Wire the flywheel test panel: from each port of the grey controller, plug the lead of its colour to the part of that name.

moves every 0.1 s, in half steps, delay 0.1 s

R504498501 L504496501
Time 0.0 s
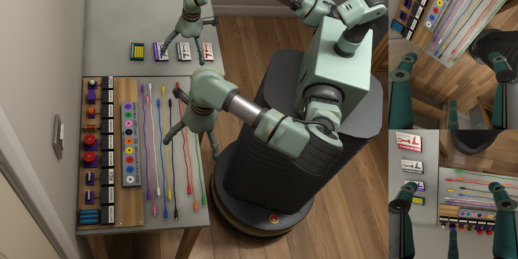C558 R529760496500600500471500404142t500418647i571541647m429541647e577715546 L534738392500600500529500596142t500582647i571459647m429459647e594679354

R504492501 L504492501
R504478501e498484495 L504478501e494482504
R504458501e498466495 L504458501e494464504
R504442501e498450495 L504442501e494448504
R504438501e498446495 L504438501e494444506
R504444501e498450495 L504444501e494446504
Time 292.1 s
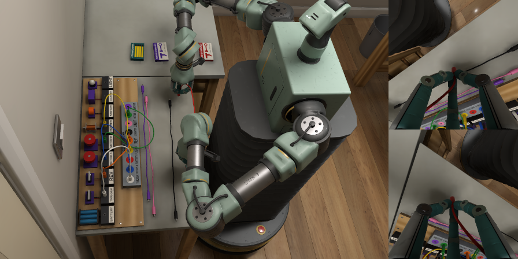C558 R528806484500600500514500401000t500488647i506505646m496504645e533741553 L536806406500600500505500400001t500512647i505495646m495496645e543747337

hold
R503498499
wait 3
R501492490500504500500 L497492497501500498500
R500482477498508499500 L492482493501502498500
R497466454499514497500 L478462484501504496500
R493452434499520497500 L465442473499508497500
R491440416499526496500 L451420464498510499500
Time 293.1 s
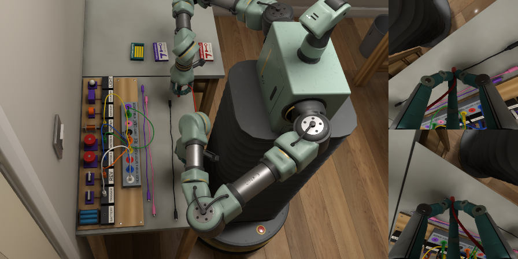C558 R527802477501600500506500400000t500488647i506505646m496504645e528740547 L533801404501600500503500400001t500512647i505495646m495496645e543742335

R491432404499530496500e443478407 L443406457497512501500
R490426399498532493500e446472403 L437398455499514502500
R489424397498532495500 L435394455499514502500
R489426397500532494500 L435394455499514502500
R489426397500532494500 L435394455498514499500
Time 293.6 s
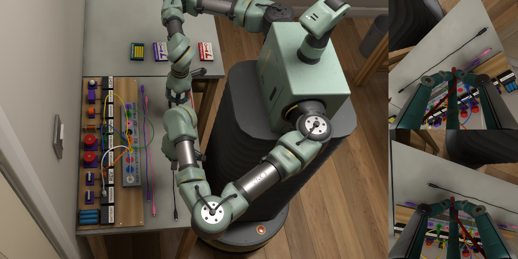C558 R524786455505600498482499402000t500488647i506505646m496504645e517735525 L518779394500600499492499400001t500512647i505495646m495496645e544724330

R488428399500530494500 L435396455498514499500
R490436399499530496500 L433398454498514499500
R489456401499526496500 L430410451498514499500
R491482402499520496500 L423426446497516501500
R489516401499512497500 L414452441497518503500
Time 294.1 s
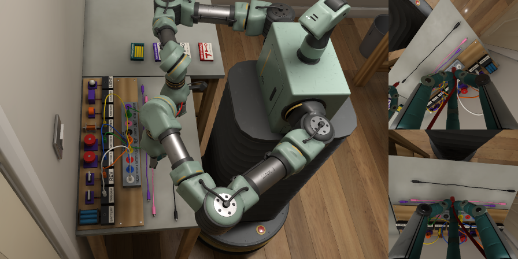C558 R522775434509600498463501407000t500488647i506505646m496504645e512729502 L504760384501600498483498402001t500512647i505495646m495496645e546708330

R489544403 L406470436496520507500
R490558412 L399486431495522513500
R492558423499502502500 L397494429494522517500
R496544444 L404504433494520517500
R498530463 L416516442493518514500
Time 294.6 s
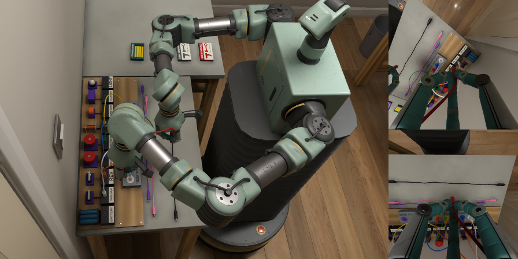C558 R519785414510599497459502409000t500488647i506505646m496504645e513735484 L482756369494600496468494406001t500512647i505495646m495496645e544704333

R500514483 L436538457496514507500
L457560472496510501500
L477584486498506495500
L491598495499502491500
L498604499501500490500
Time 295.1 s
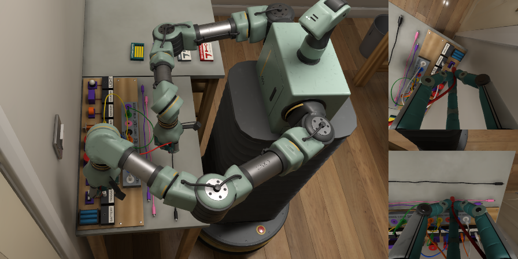C558 R519788410509600497459501409000t500488647i506505646m496504645e514737482 L470770361493600494460491409001t500512647i505495646m495496645e539712336

L501604503501500490500
L503602503501500490500
L503594503501500490500
L503574503501500492500
L503554503500500494500
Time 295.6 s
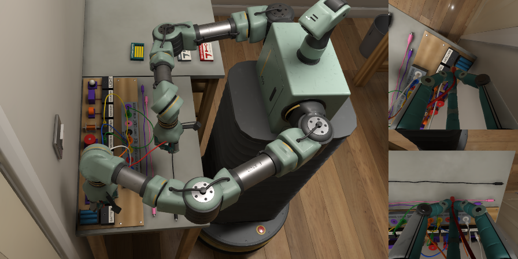C558 R519788410509600497459501409000t500488647i506505646m496504645e514737482 L469792361501600495459496409001t500512647i505495646m495496645e536725341

L503528503
L503512503
hold
hold
hold
